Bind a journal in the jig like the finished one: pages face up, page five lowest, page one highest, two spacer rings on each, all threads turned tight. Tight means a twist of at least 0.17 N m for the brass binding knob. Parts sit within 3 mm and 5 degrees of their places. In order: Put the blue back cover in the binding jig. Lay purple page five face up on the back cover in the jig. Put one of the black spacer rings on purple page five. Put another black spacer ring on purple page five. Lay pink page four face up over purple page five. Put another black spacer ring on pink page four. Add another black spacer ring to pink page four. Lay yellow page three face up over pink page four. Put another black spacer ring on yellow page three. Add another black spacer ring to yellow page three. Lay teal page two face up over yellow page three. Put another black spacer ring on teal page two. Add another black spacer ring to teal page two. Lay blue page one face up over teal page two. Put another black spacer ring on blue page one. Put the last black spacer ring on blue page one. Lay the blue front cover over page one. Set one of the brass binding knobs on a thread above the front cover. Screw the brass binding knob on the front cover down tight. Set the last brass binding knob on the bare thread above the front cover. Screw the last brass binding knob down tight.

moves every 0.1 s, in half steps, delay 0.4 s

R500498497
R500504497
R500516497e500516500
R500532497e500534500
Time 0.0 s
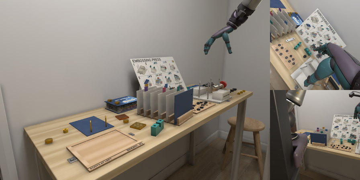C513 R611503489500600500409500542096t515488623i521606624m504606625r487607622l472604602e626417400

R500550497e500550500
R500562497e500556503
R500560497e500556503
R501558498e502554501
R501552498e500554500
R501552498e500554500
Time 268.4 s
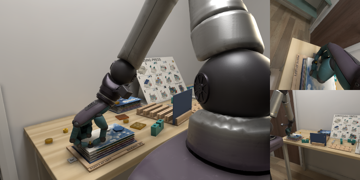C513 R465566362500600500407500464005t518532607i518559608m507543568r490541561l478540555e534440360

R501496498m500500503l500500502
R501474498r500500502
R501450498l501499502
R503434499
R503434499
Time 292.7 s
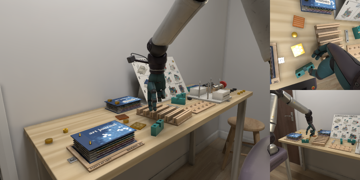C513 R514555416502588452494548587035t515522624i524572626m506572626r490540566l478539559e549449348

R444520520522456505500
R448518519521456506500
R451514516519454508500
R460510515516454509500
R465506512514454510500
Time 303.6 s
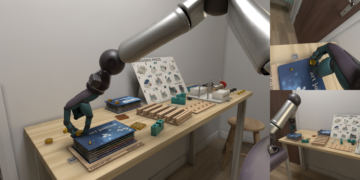C513 R454560375501600500400501509016t514532624i524565626m506560625r490543556l478541551e559465379

R502492501504610501500
R502494501504618501500e433518433
R501494498504624501500m500499500
R503496499503626499500
R503496497503626499500
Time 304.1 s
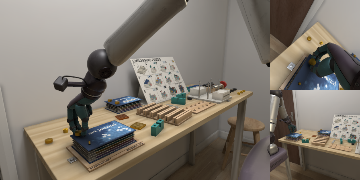C513 R454560375501600498429502570015t514531624i524564625m506559624r490543556l478541551e544451347

R503498497501626498500
R503500497501626498500
R503500497499622497500e422580509
R504502495499588497500t505509498m500499499
R503502497499550497500
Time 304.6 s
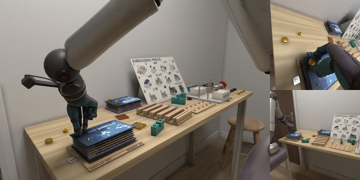C513 R454559375499600500510500600015t514531624i524564625m506558624r490543556l478541551e529457336

hold
hold
hold
Rt506507498
R504502501
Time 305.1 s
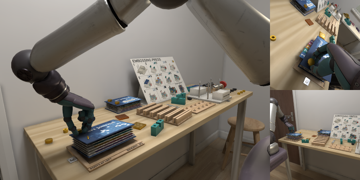C513 R454559374499600500569500573012t513533624i524563625m506557623r490543556l478541551e516469336

R507502498
R508502494
R509500492
R509500492
hold
hold
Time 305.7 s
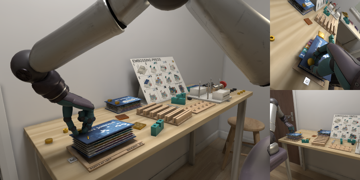C513 R455559374500600500570500572012t514533623i524563625m506557623r490543556l478541551e516470336

Ri499495498m500499500
hold
hold
Rt502504499i499497499
Rt500501500i500499500m500501500
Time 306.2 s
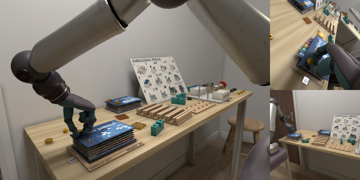C513 R455560373500600500570500572012t516533624i524563625m506557623r490543556l478541551e516469335

Rt500498500i500502500m500503500
Rt501496500i500504500m500505500
Rt501493500i500507500m500510501r500499502l500500501
Rt501493500i500506500m500509501r500498504l501499504
Ri500502500m500507501r500499503l500499503
Rt500498500m500503501r500499506l501498505
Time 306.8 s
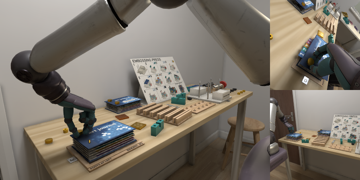C513 R456560373500600500569500572014t514532624i524564625m506557623r490543556l478541551e516469336

Ri500499501m500502501l500500503
Rr500499504l500500503
Rr500500502l500500502
Rr500500502
hold
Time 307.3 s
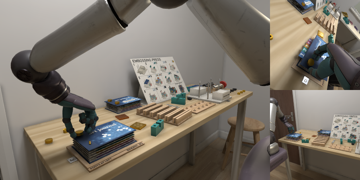C513 R455560373500600500570500572031t515523624i524570625m506569625r490541561l478540555e516469336

Rl501500501
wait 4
R504498501
hold
hold
R499498502
R496496505
R492496506
R491496508
R492496506500494500500
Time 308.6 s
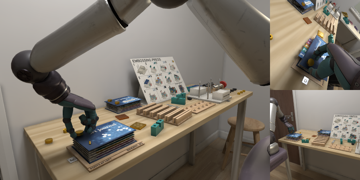C513 R456560373500600500570500572031t515523624i524570626m506570625r490540566l479540559e516469336

R494496505500488500500
R497494501500474500500
R500496500499458502500
R504496501499428502500
R504496501500400500500e565436499
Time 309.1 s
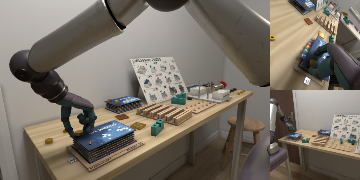C513 R454559374500600500569500572031t515523624i524570626m506570625r490540566l479540559e515471336

R506494500502380501500
R505496497502372501500
R505498497500368500500
R505498497500368500500
R504498499499372502500
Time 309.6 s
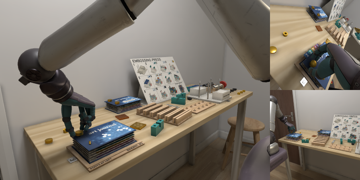C513 R453559375500600499537500593031t515523624i524570626m506570625r490540566l479540559e522463335

R504498499499378502500e572480571
R504498499499388502500
R504498501499398502500
R503498503499404502500
R501498504499404502500
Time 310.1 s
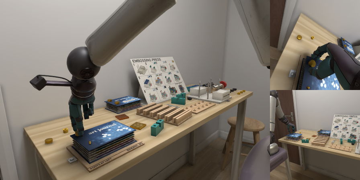C513 R454559374501600500447501585031t515523624i524570626m506570625r490540566l479540559e539452339

R501494504497400503500e585620704
R500490506497394503500
R501488509496384505500
R501490509497376503500
R502494507495370503500
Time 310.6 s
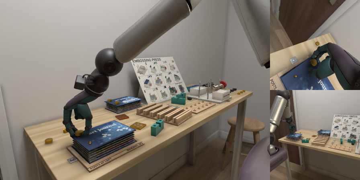C513 R454560374502600501403502524031t515523624i524570626m506570625r490540566l479540559e552456365

R501498503496368501500e435654547
R502502501496366501500
R503504499498382499500
R503504499498422499500
hold
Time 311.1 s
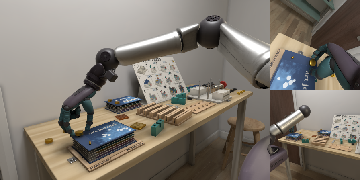C513 R454559375501600502417501444031t515523624i524570626m506570625r490540566l479540559e561490398

R504500499499488497500
R503498499
hold
R502498501500500500500
hold
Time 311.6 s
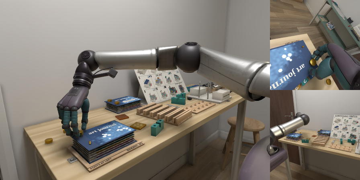C513 R453559375499600500474500403031t515523624i524570626m506570625r490540566l479540559e546507398

Rt500502501i500495500m500497500
R503500499t500510501i500494500m500495500
R501502498500502500500t500507500i500494500m500495500
R500502500500506500500t500506500i500499500m500495500
R502500501500508500500t500502499i499497499m500499499
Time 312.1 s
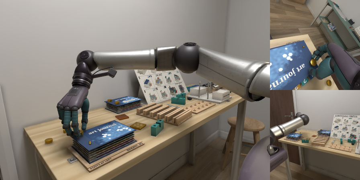C513 R454559375500600500476500403031t515523624i524569626m506570625r490540566l479540559e545507398

R502500501500518500500t500507498i499495499m500498499r500500498l500500499
R502498501500530500500t501509497i499493498m500496498r500500497l500500497e530496511
R502498501502560501500r500500497
R503498499502592501500t501509498i499492498m500495499r500500497l501500498
R504496499501618503500m499495499r500500497l501501498
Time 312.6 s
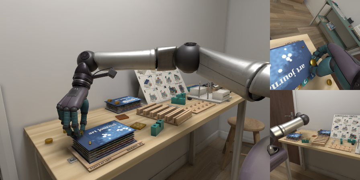C513 R453560375500600500471500404019t515531624i524565626m506566625r490540565l479540559e546506398

R504496499499630502500t501510497r500500497l501501498
R504498499499628502500m500496498r500500497l500500498e545344434
R503500497499624502500r500501497l500500498
R503500497499614502500
R503498499499604504500r500501498l500501498
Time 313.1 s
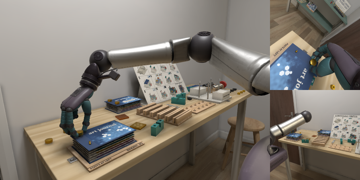C513 R454560375501600501425501433017t515531624i525564626m506564625r490540561l479540555e557498400

R503498499499596504500
R503496499501592503500e424410318
R502494501502590501500t504511497r499501499l500501499
R500494500502590501500
R500494500502598501500
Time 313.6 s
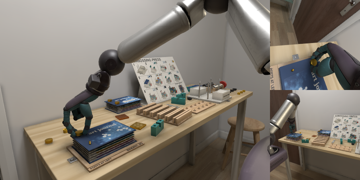C513 R454560374501600500401501512017t514532624i524563626m506564624r490541557l479541552e558464378

R500494500501612503500t502509498r500501499
R500496500502626501500t502511497
R500496500502632501500
R500496500503634499500t503512497e413552469
R500498500503634499500i498493498m500497499
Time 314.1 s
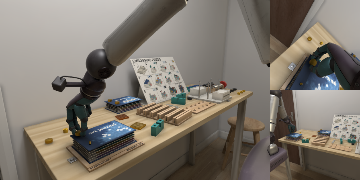C513 R454560374501600499429501571017t515531624i524564626m506564624r490542556l478542551e543451345

R501498498501636498500
R501500498501636498500
R501500496501612498500
R503500497499570497500
hold
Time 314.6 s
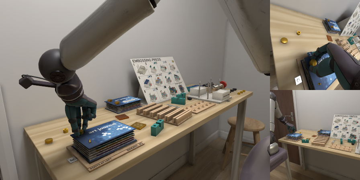C513 R453560374499600500516500599017t515531624i524563626m506563625r490543556l478542551e528458334

hold
hold
hold
R502498501500496500500t502506499i499496499m500498500
R502496501500488500500t499500500i500499500m500499500
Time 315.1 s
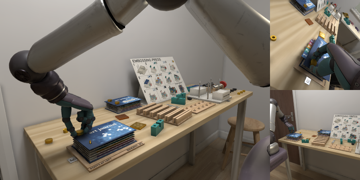C513 R453560374500600500569500572017t514531624i524563626m506564625r490543556l478542551e515470334

R504494501500470500500t500498500i500502500m500502500e518478501
R504494499500448500500t500496500i500504500m500504500
R504494499500420500500t501494500i500507500m500507500r500499502l500499501
R504496499500398500500i500505500m500504500r500498506l501498505
R504496499500384500500m500501500r500499504l500499503
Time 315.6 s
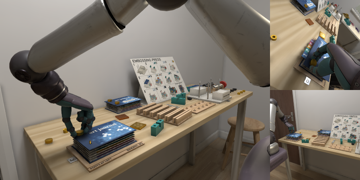C513 R453560374500600500567500575019t514530625i524564626m506565625r490543556l478542551e515470334

R504498499500378500500i500500499r500499503l501498505e579440514
R504498499499378502500r500499505l500499504
R504498499499376502500
R504498499499376502500r500501503l500500502
R504498499499378502500r500500502
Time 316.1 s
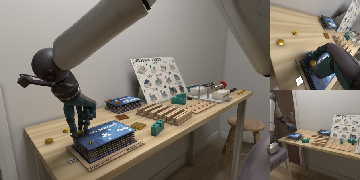C513 R454559374500600500508500600032t515523625i524570626m506570625r490541560l478541555e526460334

R504498499499388502500l501500501
R504498501499400502500e567514621
R503498503499408502500
R503498505499408502500
R501494504499408504500
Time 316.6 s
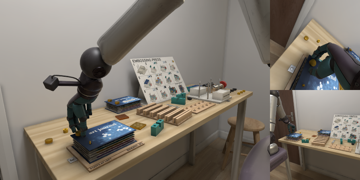C513 R454559374501600499427501569032t515523625i524570625m506570625r490540566l478539559e541451341

R500492506497400503500
R500490506497392503500
R500490508495382503500e530698654
R500492506495378503500e494688609
R503496505496376501500e453660563
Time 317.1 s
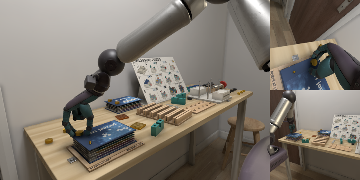C513 R454560374502600501400502506032t515523625i524570625m506570625r490540566l479539559e555459371

R503500503497376501500
R502502501497376501500
R501504498498376499500
R501502498498400499500e397548466
R501502496499438497500
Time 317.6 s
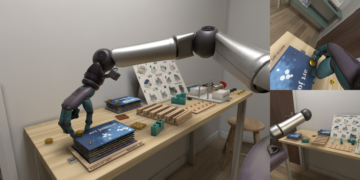C513 R454559375500600501430501429032t515523625i524570625m506570625r490540566l479539559e560494399

R503500499
hold
hold
hold
R503500499500504500500t500506500i500494500m500495500
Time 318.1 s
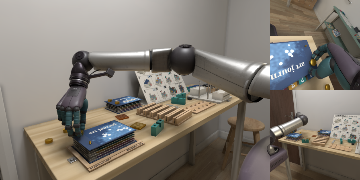C513 R454560375500600500492500400032t515523625i524570625m506570625r490540566l479539559e541508396

R502500501500508500500i500490500
R502500501500512500500t500506500i500496500m500495500
R502498501500514500500t500505500i500501500
R503498503500522500500t500501499i499498499m500499499
R504498501500534500500t501505498i499494499m500497498r500501498l500500499
R504498501502564501500t501506498i499493499m500495498r500500497l500500497e566480524
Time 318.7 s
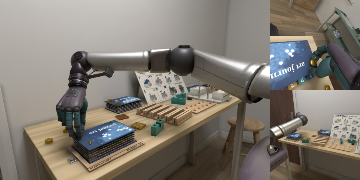C513 R454560375500600500492500400023t515527625i524565625m506566625r490540566l479539559e540509396

R504498501502594501500t501507498r500500497
R504498501501614503500t501508498i499494498r500500497l501500497
R504498499499624502500t501509498i499493498m499495499r500500497
R504498499499626504500m499495498r500500497l501501498
R503498497499626502500r500500497l500500498
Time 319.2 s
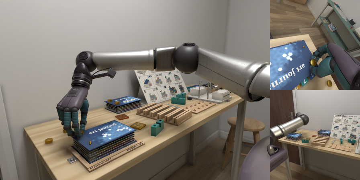C513 R454560375501600500472500404019t515531624i524564626m507565625r490540564l479539558e545507398

R503498497499620502500t501507498m500497499l500500498e499324387
R503500497499614502500t501506499i499495499m500499500r500501497l500500498
R503498497501606503500l500501498
R503496499501598503500t502507498m500498499
R504494501501592503500t503509498m500497499r499501499l500501499e423414315
